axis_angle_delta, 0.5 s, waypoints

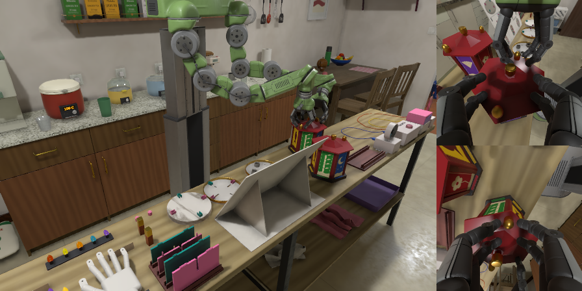R 504 161 173, -2 17 -98, -99 -13 0, 26, tips 19 -21 146, 18 21 146, -18 21 147, -18 -22 146. L 521 251 180, 5 -82 -57, -100 -6 0, 80, tips 19 48 147, 18 -48 146, -18 -48 146, -18 48 147. Base. Camera 929 -1106 709, -53 71 -46, 80 60 0

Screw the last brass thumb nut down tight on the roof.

right position: -1.1 -0.5 -0.2; rotation: 0.00 0.00 1.00 41.1; gripper: 2.7; thumb: 0.0 0.0 0.0; index: 0.0 0.0 0.0; middle: 0.0 0.0 -0.1; ring: 0.0 0.1 0.0
left position: -0.1 -0.1 -0.4; thumb: 0.0 0.0 0.0; index: 0.0 -0.1 0.0; middle: 0.0 0.1 0.0; ring: 0.0 -0.2 0.0
base: 0.0 0.0 0.0
